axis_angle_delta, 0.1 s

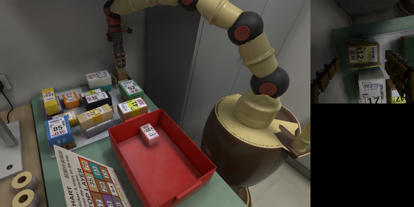R 511 -592 162, -4 -1 -100, -9 100 -1, 97. Base. Camera 657 395 672, -28 -71 -65, -94 33 5

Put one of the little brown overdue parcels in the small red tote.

position: 0.0 0.0 -0.5
base: 0.0 0.0 0.0
